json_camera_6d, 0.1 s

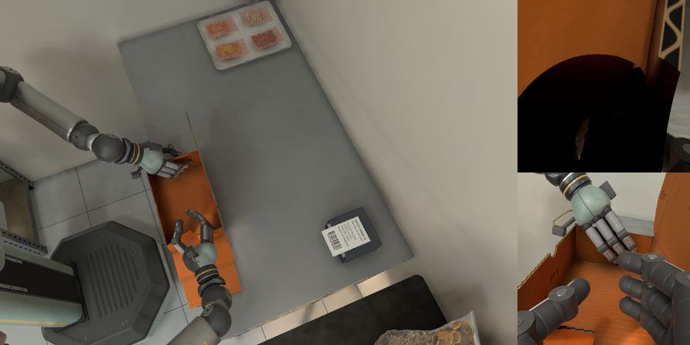R -198 135 1105, -40 -81 44, 88 -47 -6, 25, tips 0 -21 144, 23 21 146, 0 21 146, -23 20 146. L -231 -27 1224, 73 16 66, -29 -80 52, 3, tips 0 18 143, 23 -2 145, 0 -3 146, -23 -6 146. Base. Camera 1929, 0 -37 -93
{"right": {"position": [-0.198, 0.135, 1.105], "rotation": [-0.253, -0.363, -0.897, 0.882, -0.467, -0.060], "gripper": 0.025, "thumb": [0.000, -0.021, 0.144], "index": [0.023, 0.021, 0.146], "middle": [0.000, 0.021, 0.146], "ring": [-0.023, 0.020, 0.146]}, "left": {"position": [-0.231, -0.027, 1.224], "rotation": [-0.616, 0.571, 0.542, -0.288, -0.804, 0.520], "gripper": 0.003, "thumb": [0.000, 0.018, 0.143], "index": [0.023, -0.002, 0.145], "middle": [0.000, -0.003, 0.146], "ring": [-0.023, -0.006, 0.146]}, "base": [0.000, 0.000, 0.000]}

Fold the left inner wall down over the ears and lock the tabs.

{"right": {"position": [-0.199, 0.137, 1.109], "rotation": [-0.256, -0.354, -0.900, 0.882, -0.467, -0.067], "gripper": 0.025, "thumb": [0.000, -0.022, 0.144], "index": [0.023, 0.021, 0.146], "middle": [0.000, 0.021, 0.146], "ring": [-0.023, 0.021, 0.146]}, "left": {"position": [-0.230, -0.026, 1.223], "rotation": [-0.639, 0.499, 0.585, -0.314, -0.864, 0.394], "gripper": 0.000, "thumb": [0.000, -0.010, 0.129], "index": [0.023, 0.002, 0.144], "middle": [0.000, 0.013, 0.137], "ring": [-0.023, 0.020, 0.130]}, "base": [0.000, 0.000, 0.001]}
